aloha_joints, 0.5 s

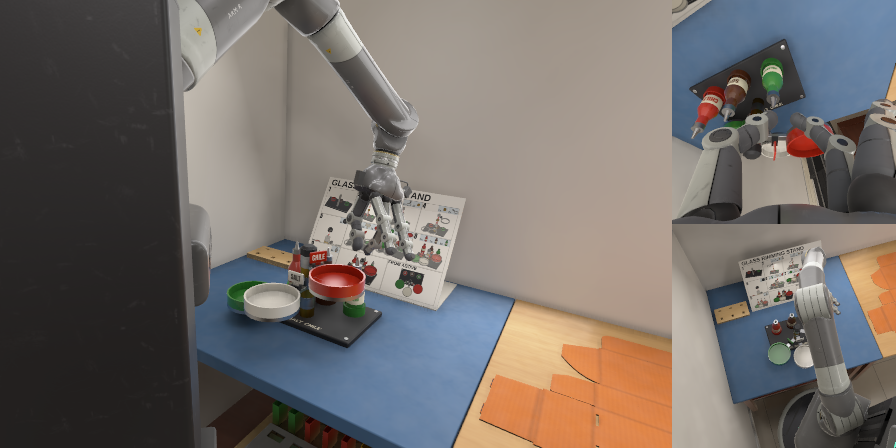R joints 40 46 -23 91 -6 77 73, 347 -433 192, -18 25 -95, -95 -31 10, 16, tips 0 -21 176, 30 116 165, 0 19 178, -30 122 159. Torso joints 883. Base. Camera -484 -128 499, 92 -26 -29, -26 -96 5
[0.698, 0.798, -0.398, 1.584, -0.096, 1.342, 1.272, 0.11, 0.000, -0.021, 0.176, 0.030, 0.116, 0.165, 0.000, 0.019, 0.178, -0.030, 0.122, 0.159, 0.883, 0.000, 0.000, 0.000]

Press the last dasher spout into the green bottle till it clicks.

[0.766, 0.505, -0.453, 1.839, -0.068, 1.102, 1.231, 0.36, 0.000, -0.040, 0.176, 0.030, 0.121, 0.161, 0.000, 0.038, 0.178, -0.030, 0.124, 0.157, 0.882, 0.000, 0.000, 0.000]
